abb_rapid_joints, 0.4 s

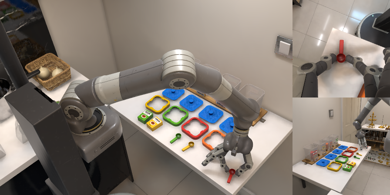R joints 57 62 21 87 -64 64 -134, 418 -430 28, -33 -10 -94, -30 95 1, 24, tips 0 -25 176, 30 113 166, 0 22 178, -30 114 165. Torso joints 906. Camera -301 -829 1193, 46 58 -67, 71 -70 -11
MoveAbsJ [56.8,61.8,21.2,87.2,-63.7,63.6,-134.3], vmax, fine, tool0;
g_MoveTo 23.6;
Set_thumb [0.0,-25.2,175.6];
Set_index [30.3,113.0,165.9];
Set_middle [0.0,21.7,177.8];
Set_ring [-30.3,113.5,165.5];
Set_torso [906.0];

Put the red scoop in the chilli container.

MoveAbsJ [54.5,55.7,24.8,93.3,-61.1,62.8,-131.8], vmax, fine, tool0;
g_MoveTo 8.7;
Set_thumb [0.0,-23.2,175.0];
Set_index [30.3,113.6,165.6];
Set_middle [0.0,18.1,176.4];
Set_ring [-30.3,113.2,165.8];
